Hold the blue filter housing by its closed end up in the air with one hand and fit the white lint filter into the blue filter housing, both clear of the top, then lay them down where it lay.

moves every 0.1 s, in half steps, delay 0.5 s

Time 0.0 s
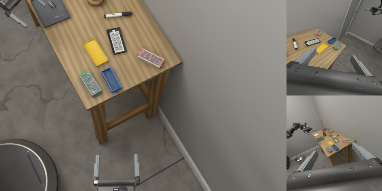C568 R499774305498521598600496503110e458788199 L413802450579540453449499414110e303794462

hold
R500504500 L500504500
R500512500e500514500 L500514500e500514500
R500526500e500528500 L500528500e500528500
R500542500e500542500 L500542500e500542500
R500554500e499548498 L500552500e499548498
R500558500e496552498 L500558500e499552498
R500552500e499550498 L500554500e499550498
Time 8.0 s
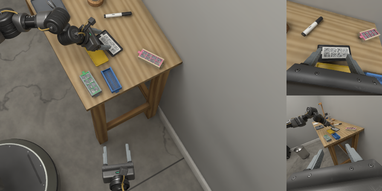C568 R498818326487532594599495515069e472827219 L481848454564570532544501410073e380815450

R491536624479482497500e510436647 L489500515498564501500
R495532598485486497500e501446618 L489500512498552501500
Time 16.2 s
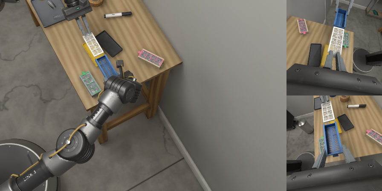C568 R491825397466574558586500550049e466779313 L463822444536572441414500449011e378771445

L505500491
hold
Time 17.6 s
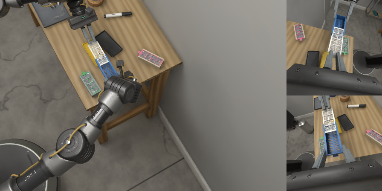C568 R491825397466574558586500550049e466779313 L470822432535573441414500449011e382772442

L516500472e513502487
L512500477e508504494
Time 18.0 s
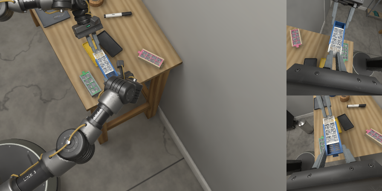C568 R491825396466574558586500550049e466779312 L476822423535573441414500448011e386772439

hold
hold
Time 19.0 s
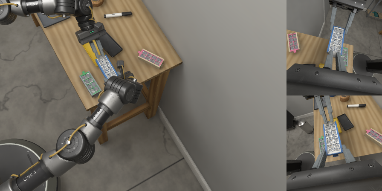C568 R491825396466574558586500550049e466779312 L479822417535573441414500448011e389773436

hold
hold
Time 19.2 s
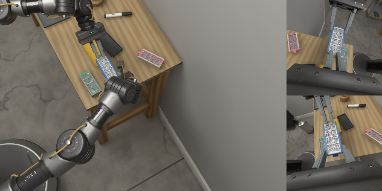C568 R491825396466574558586500550049e466779312 L479822417535573441414500448011e389773436

L502500496500500500500
hold
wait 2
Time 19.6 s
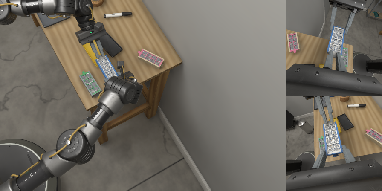C568 R491825396466574558586500550049e466779312 L479822417535573441414500448011e389773436

hold
hold
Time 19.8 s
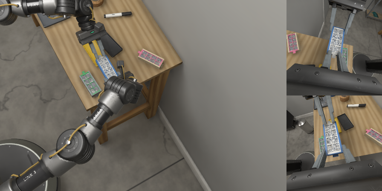C568 R491825396466574558586500550049e466779312 L479822417535572441414499449019e390773436

hold
hold
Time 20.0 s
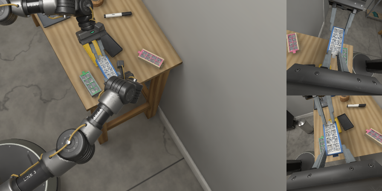C568 R491825396466574558586500550049e466779312 L479822417535573441414499449019e390773435

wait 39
R502502496 L498494501
R512506480 L494484508
R518530478500500500500e523516471 L485476525
R524568488496504498500e515534487 L473472548
R519596505493504498500e509548505 L463472569500500500540
R506604526496504498500e503562523 L461480566500500500540
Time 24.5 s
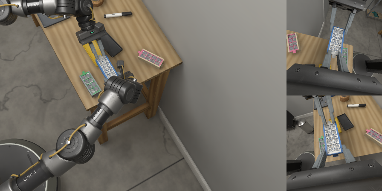C568 R491825396466574558586500550049e466779312 L479822417535573441414499449019e390773435

R502598522 L463486562500500500540
R503584510 L469488551500500500540
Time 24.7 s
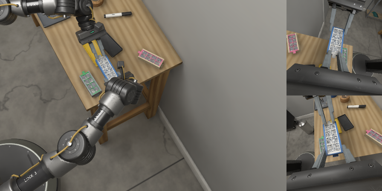C568 R491825396465573559586500551049e467779311 L479820416535572440414499449018e390773435

R503564503 L478490536500500500540
R502544499 L483492527500500500540
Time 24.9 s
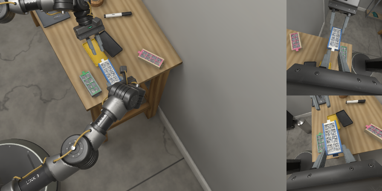C568 R494832394467574558587500550049e469782309 L476818422535573441414500449024e388771436

R500530500 L488496517500500500535
R500518500 L492498509
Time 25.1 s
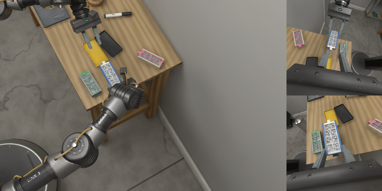C568 R494842397468576557587501549049e469787311 L472816428535572441414500449039e386769437

R499512498
hold
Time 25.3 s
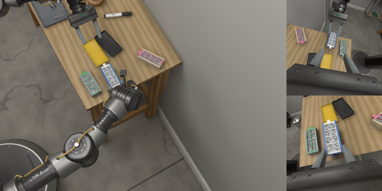C568 R495850398468576557587500549049e469793312 L470815433535572441414500449068e383768439

hold
R500500500
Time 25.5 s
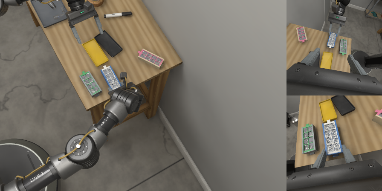C568 R495854398468575557588500548049e470796312 L468814435535572441414500449097e382768440

hold
R500500500499500498500
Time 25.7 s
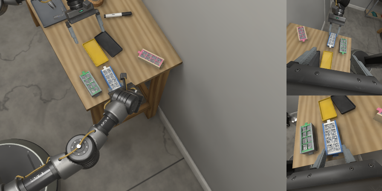C568 R495856398468576557588500548049e470797312 L468814436535572440414500449110e382768440

R500502500495500497500
R500502500492500496500
